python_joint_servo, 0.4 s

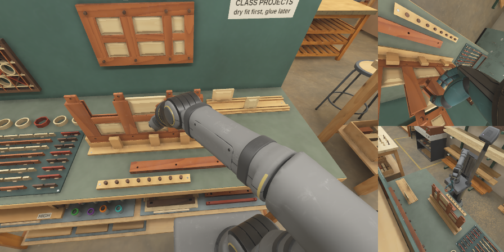R joints -20 -20 11 124 9 28 -116, 419 198 1112, 91 -9 -39, -18 78 -60, 25, tips 13 21 104, 20 59 105, 5 58 105. Torso joints 523. Base. Head -5 48. Camera 17 152 1494, 67 -6 -74, -9 -100 0
arm.servo_j([-0.353, -0.352, 0.186, 2.165, 0.156, 0.493, -2.016])
arm.gripper.move(0.025)
arm.move_thumb(0.013, 0.021, 0.104)
arm.move_index(0.020, 0.059, 0.105)
arm.move_middle(0.005, 0.058, 0.105)
torso.move(0.523)
base.move(0.000, 0.000, 0.000)
head.move(-0.086, 0.839)

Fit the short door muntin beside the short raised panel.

arm.servo_j([-0.299, -0.283, 0.202, 1.933, -0.237, 0.817, -2.352])
arm.gripper.move(0.011)
arm.move_thumb(0.014, 0.034, 0.101)
arm.move_index(0.020, 0.052, 0.104)
arm.move_middle(0.006, 0.051, 0.103)
head.move(-0.088, 0.839)
